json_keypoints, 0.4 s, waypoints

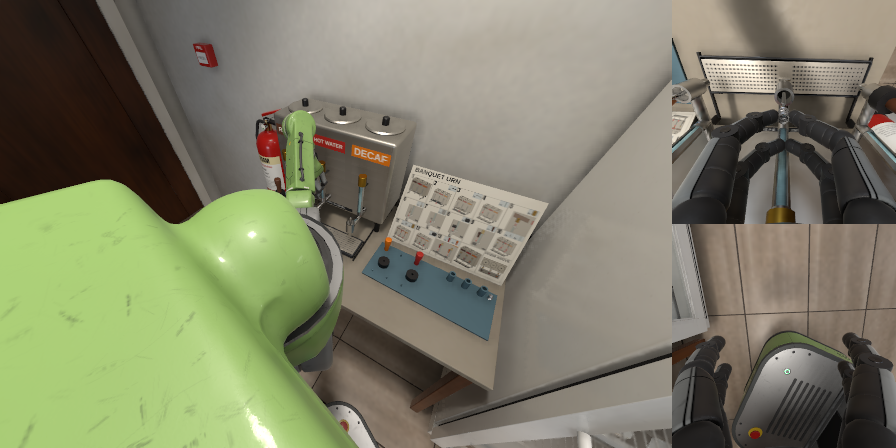R 224 -234 436, -3 -15 -99, -89 -45 9, 126, tips 18 -74 147, 18 74 147, -18 74 147, -18 -74 147. L 368 697 965, 16 7 -98, -46 89 -1, 9, tips 19 11 147, 18 -13 147, -18 -5 145, -18 8 145. Base. Head 58 46. Camera 74 71 1499, 37 59 -72, 85 -53 0
{"right": {"points": [227.6, -216.0, 554.5, 289.1, -201.1, 429.1, 159.3, -266.7, 442.7], "thumb": [18.4, -73.9, 146.6], "index": [18.4, 73.8, 146.7], "middle": [-18.4, 73.8, 146.7], "ring": [-18.4, -73.7, 146.7]}, "left": {"points": [349.2, 687.7, 1082.9, 361.4, 709.2, 964.6, 374.6, 683.8, 964.9], "thumb": [18.7, 11.4, 147.2], "index": [18.4, -13.2, 147.2], "middle": [-18.4, -5.3, 144.7], "ring": [-18.4, 8.4, 145.0]}, "base": [0.0, 0.0, 0.000], "head": [1.017, 0.797]}

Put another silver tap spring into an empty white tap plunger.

{"right": {"points": [227.6, -216.1, 554.5, 289.1, -201.2, 429.0, 159.2, -266.8, 442.7], "thumb": [18.4, -73.8, 146.7], "index": [18.4, 73.6, 146.7], "middle": [-18.4, 73.6, 146.7], "ring": [-18.4, -73.6, 146.7]}, "left": {"points": [350.2, 687.7, 1063.9, 364.4, 705.4, 945.7, 373.7, 687.7, 945.8], "thumb": [18.7, 5.3, 145.0], "index": [18.4, -4.6, 143.5], "middle": [-18.4, -3.0, 143.9], "ring": [-18.4, 6.2, 144.2]}, "base": [-0.1, 0.1, 0.000]}
